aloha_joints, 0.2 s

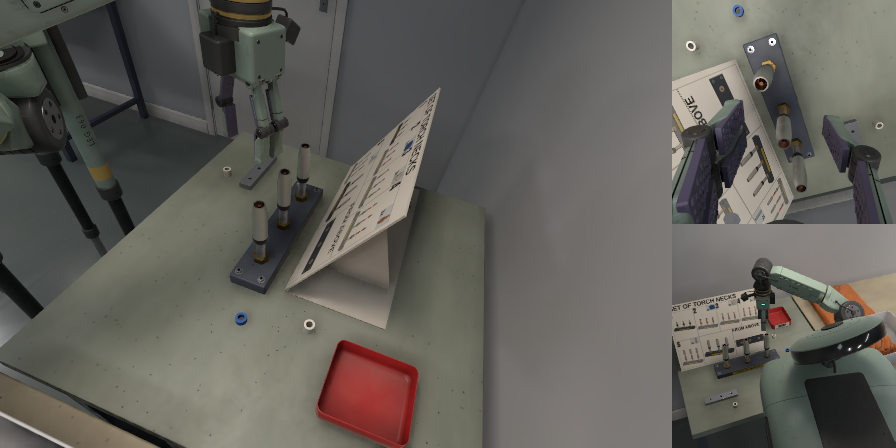R joints 42 120 -64 98 -54 108 -14, 621 120 266, -1 0 -100, -99 13 1, 65. Torso joints 618. Base. Camera 899 -192 526, -26 65 -71, 86 49 14
[0.741, 2.093, -1.111, 1.707, -0.950, 1.890, -0.245, 0.54, 0.618, 0.000, 0.000, 0.000]

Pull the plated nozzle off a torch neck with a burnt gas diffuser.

[0.764, 2.085, -1.167, 1.706, -0.984, 1.849, 0.164, 0.54, 0.618, 0.000, 0.000, 0.000]
